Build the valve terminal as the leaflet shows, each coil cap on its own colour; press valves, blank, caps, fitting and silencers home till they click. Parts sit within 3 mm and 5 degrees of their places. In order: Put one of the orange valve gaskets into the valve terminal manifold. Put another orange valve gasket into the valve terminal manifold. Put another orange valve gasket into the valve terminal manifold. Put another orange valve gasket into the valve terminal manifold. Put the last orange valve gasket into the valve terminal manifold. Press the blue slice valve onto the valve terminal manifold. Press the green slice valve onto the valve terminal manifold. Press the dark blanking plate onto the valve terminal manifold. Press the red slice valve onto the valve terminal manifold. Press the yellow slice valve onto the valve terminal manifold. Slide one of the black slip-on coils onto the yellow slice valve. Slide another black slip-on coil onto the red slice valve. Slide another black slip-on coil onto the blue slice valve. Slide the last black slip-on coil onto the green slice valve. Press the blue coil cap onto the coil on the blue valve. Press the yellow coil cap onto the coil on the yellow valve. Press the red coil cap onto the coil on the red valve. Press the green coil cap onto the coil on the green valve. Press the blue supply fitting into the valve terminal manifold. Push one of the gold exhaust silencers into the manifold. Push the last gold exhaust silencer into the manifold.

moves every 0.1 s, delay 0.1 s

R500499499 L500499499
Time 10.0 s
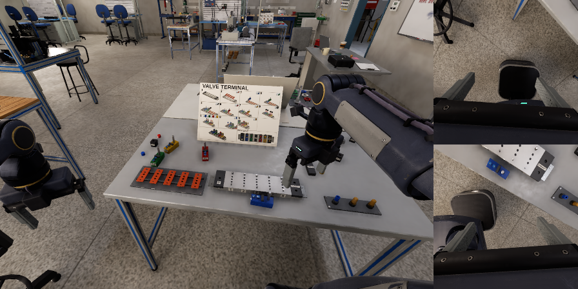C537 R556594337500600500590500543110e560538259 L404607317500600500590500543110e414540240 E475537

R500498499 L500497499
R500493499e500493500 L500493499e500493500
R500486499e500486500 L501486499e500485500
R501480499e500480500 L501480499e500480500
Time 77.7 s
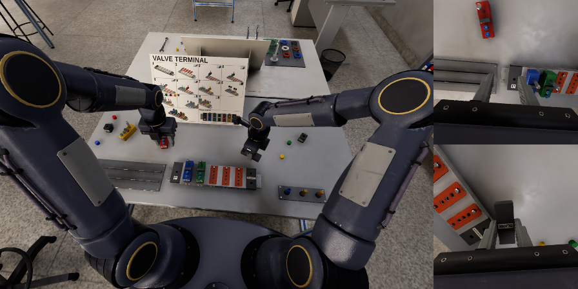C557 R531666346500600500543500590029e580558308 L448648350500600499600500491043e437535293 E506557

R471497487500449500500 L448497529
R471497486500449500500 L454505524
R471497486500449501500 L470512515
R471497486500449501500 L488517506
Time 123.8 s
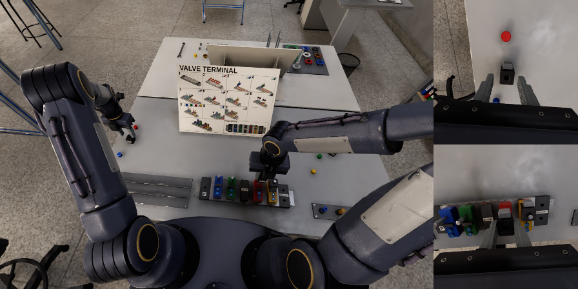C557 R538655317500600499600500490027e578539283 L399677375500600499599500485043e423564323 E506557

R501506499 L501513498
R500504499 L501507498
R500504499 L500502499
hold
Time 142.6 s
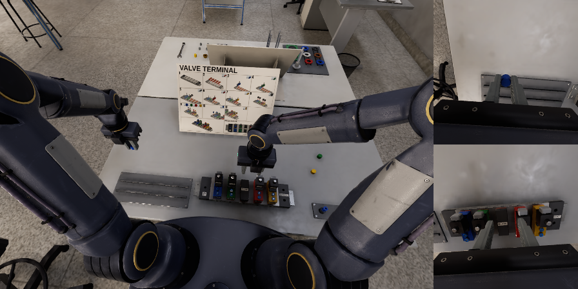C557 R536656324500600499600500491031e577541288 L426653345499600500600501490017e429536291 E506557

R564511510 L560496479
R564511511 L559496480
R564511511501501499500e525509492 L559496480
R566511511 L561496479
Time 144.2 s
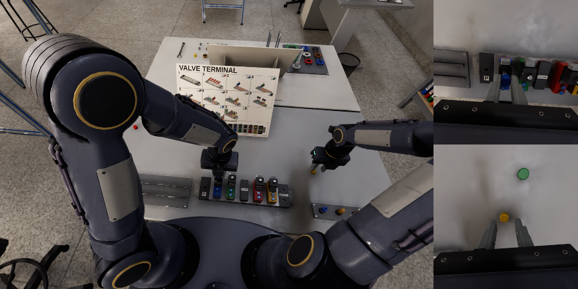C557 R599675336500600500600500490031e601555287 L500656320500600500600500490017e463535292 E506557

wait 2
R498499499 L498500499
L497500499
R498499499
hold
L499500500
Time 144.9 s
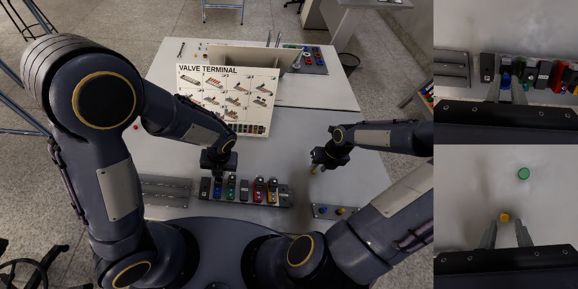C557 R599675335500600500600500490031e601555287 L500656320499600500600500490017e463534292 E506557

hold
R499506500 L499502499
R499515501 L499505499
R499518501 L499506500
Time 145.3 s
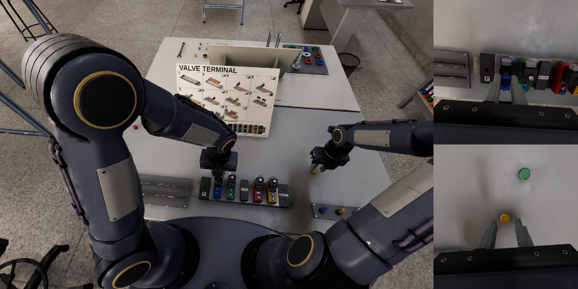C557 R599676336500600500600500490031e601555288 L500656321499600500600500490017e463535292 E506557

R498514501 L499506500
R499507500 L499505499
R499502499 L499505499
L499506499
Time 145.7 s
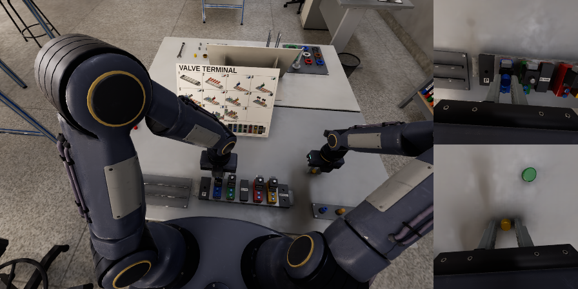C557 R598683336500600500599500490031e602559292 L500659321500600500599500490017e465536294 E506557

L499504499
L499502499
hold
hold
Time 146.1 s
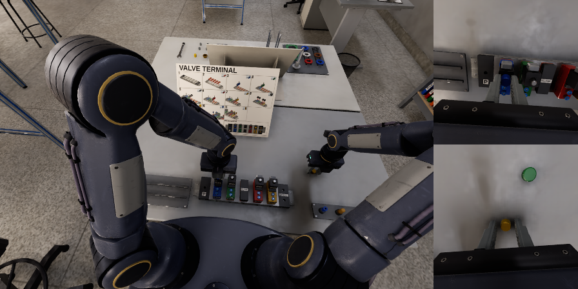C557 R598683336500600500600500490031e602559292 L500661321499600500600501490017e466536294 E506557

R499499499500500500468 L499503499
L499504499
L499505499
L499506499
hold
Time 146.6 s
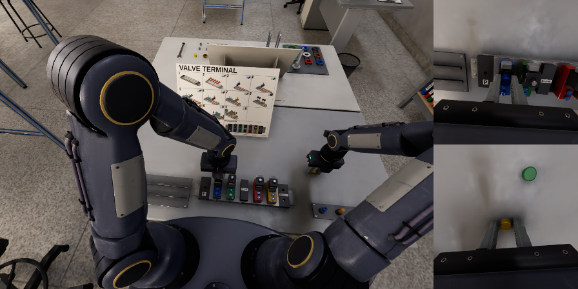C557 R598683336500600500600500490017e602559292 L500661321500600500600500490017e467537295 E506557

R500498500
R500491500 L499503499
R499482500 L499500499
R498469499 L499499499
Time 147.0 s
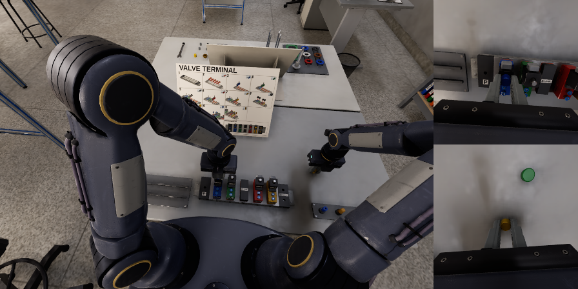C557 R598679336500600500600500490017e601557290 L500661321499600500600501490017e466536294 E506557

R499458499
R499452499e494479474
R499454500
R499465500
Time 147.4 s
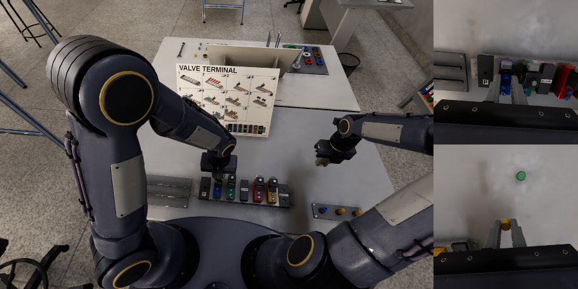C557 R598662336500600500600500490017e599550282 L500661321500600500599500490017e466537294 E506557

R498478499
R499489499
hold
R499499499
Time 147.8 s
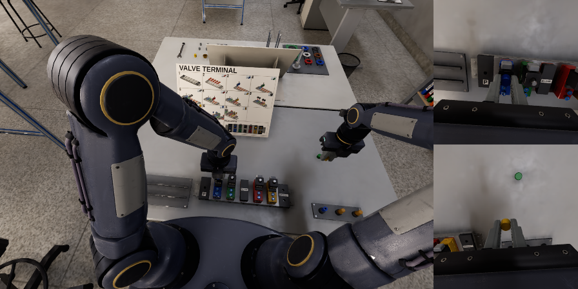C557 R598654336500600500600500490017e596546276 L500661321500600500599500490017e466537295 E506557

R499499499
L499499499500500500515
hold
hold
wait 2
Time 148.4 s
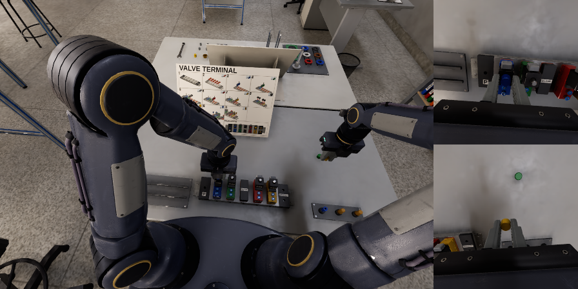C557 R598654336500600500600500490017e596546276 L500661321499600500599501490030e466537295 E506557

L499500500
R498499499 L499498500
R490498496 L499490500
R479497491 L495482502
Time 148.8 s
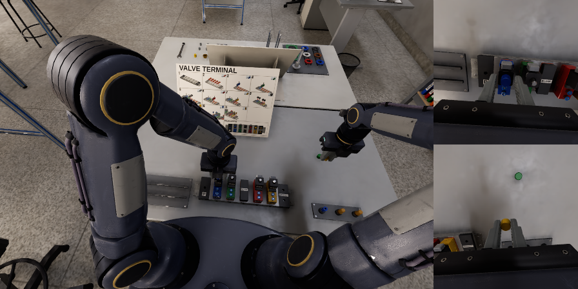C557 R598654336500600500600500490017e596546276 L500661321499600500599501490032e466536295 E506557

R465495485 L480481513
R454493481 L463486525
R447493479 L451495534
R445493478 L447503538
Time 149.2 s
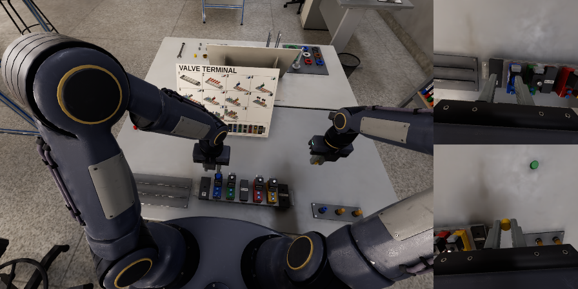C557 R584653331501600500599499490017e592541273 L492654327500600500599500490032e456534293 E506557

R444494478 L446507540
R447496478 L446508539
R451501479 L445509539
R459508483 L446508539
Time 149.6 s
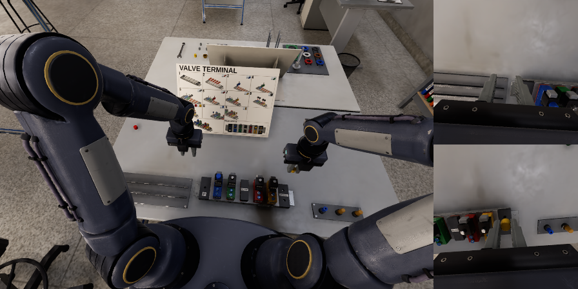C557 R561650321501600500600499490017e586537271 L469656344500600499600500490032e446537300 E506557

R475513490 L447508539
R490513495 L447508539
R498508498 L448507539
R500502499 L448507538
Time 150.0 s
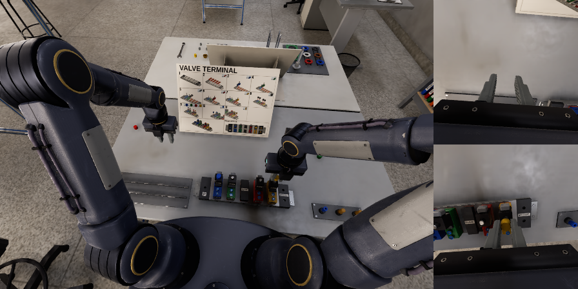C557 R550656316501600499600499490017e583538277 L442661363500600499599500490032e434547311 E506557

L446508539
L447508539
L447508539
L447509539
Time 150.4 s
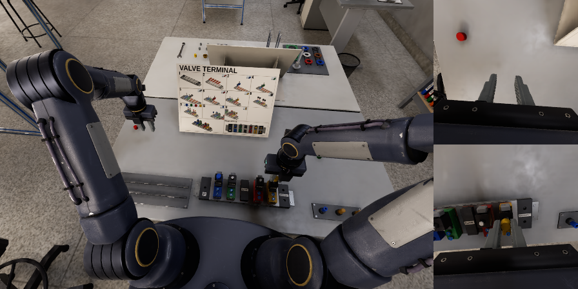C557 R550656316500600500600500490017e583538277 L422664378500600499599500490032e428556318 E506557

L453514535
L459520530
L474521518
L491518507
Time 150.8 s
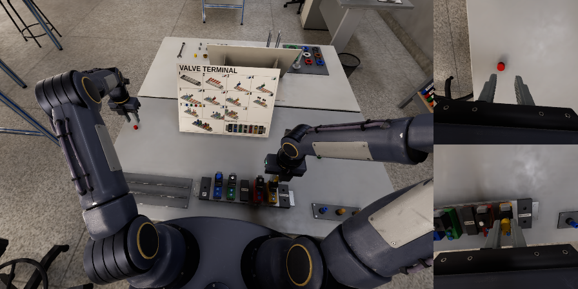C557 R550656316500600500600500490017e583538277 L399672395500600499599500490032e419577329 E506557

L500510501
L501502500
hold
hold
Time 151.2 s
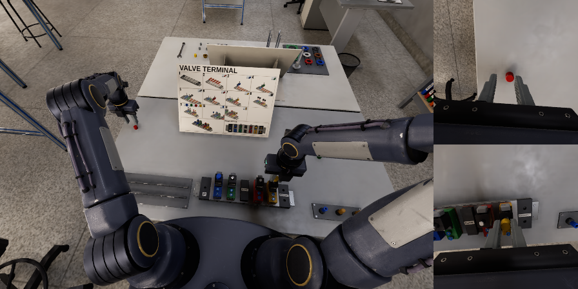C557 R550656316500600500600500490017e583538277 L398676396500600500599500490032e418579330 E506557

hold
hold
R502500499 L502498499
L503498499
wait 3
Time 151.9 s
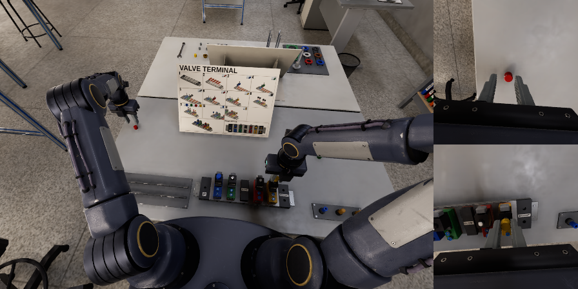C557 R550656316500600500600500490017e583538277 L399675396499600500599500490032e419579330 E506557

R500501497 L503508495
R500502496 L505517491
R500503497 L503518493
R500504498 L501513497
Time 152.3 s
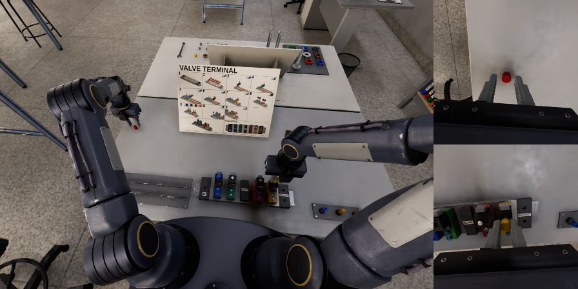C557 R550657316500600500599500490017e583538277 L400681394499600500599500490032e419580330 E506557

R500505499 L501507499
R500506499
R501506498 L500499499
R501506498
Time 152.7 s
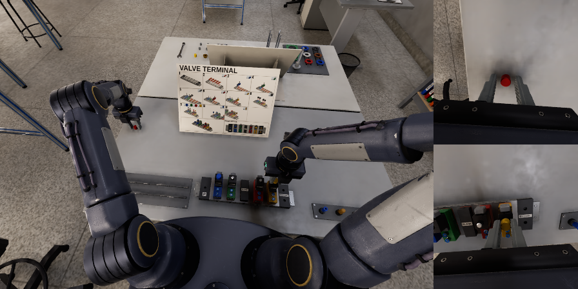C557 R550659315501600500599499490017e583539279 L400683394500600500599500490032e419581331 E506557

R500505499e503505506
R500503499
hold
hold
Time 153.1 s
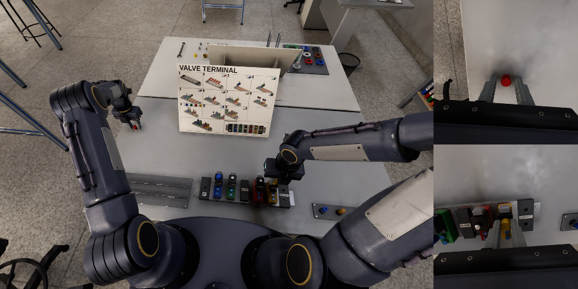C557 R550661315500600500599500490017e584540281 L400683394500600500599500490032e418581331 E506557

hold
R500502499 L501499499500500500468
R500504499
R500505499
R500506499
hold
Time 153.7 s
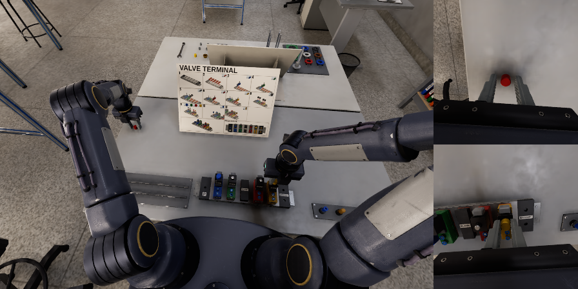C557 R550661316501600500600499490017e584540282 L400683394500600499599500490028e419581331 E506557

L500498500
R500503499 L500491500
R500500499 L500482499
R500499499 L501468499
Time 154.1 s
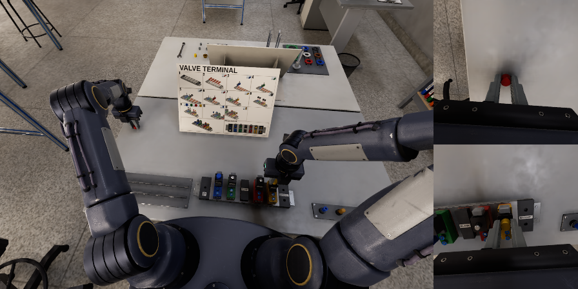C557 R550661316501600499600499490017e584540281 L400680394500600500599500490017e419579330 E506557

L501457499
L500454499
L500456498
L501465499
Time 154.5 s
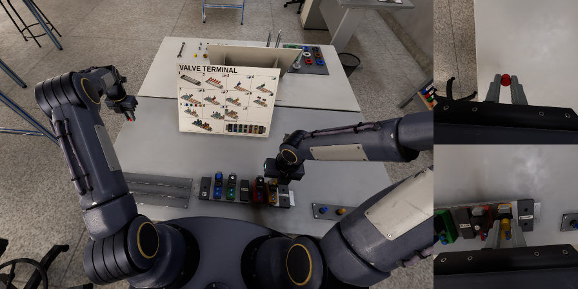C557 R550661315500600500600500490017e584540281 L400665394499600500600501490017e419571326 E506557

L500476499
L500488499
hold
hold
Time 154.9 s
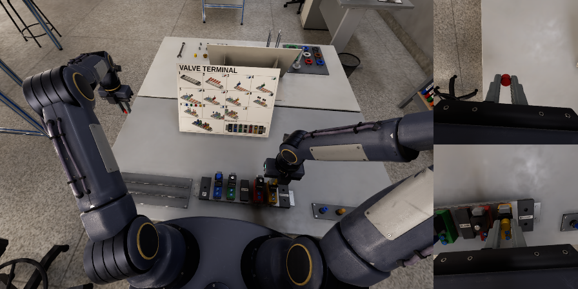C557 R550661315500600500600500490017e584540281 L400654394500600500599500490017e420566324 E506557

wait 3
L500500498
hold
L499500499
hold
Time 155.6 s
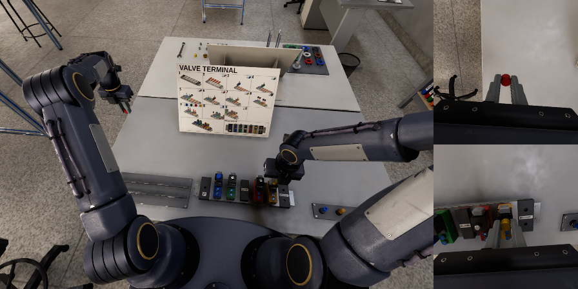C557 R550661315500600500600500490017e584540281 L400654394500600499599500490017e420566324 E506557

hold
R500499499500500500515 L511499493
L523498486
L537496479
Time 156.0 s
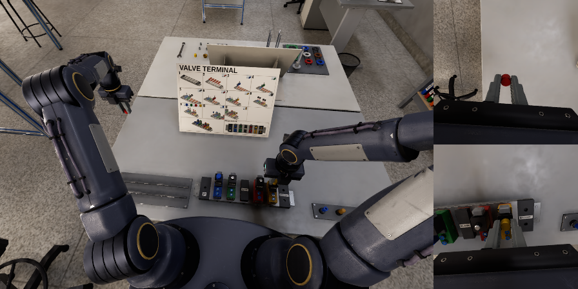C557 R550661315501600499600499490017e584540281 L403655392500600499599500490017e422563322 E506557

L547496473
L554496469
R501498499 L557497467
R501492499 L555497468
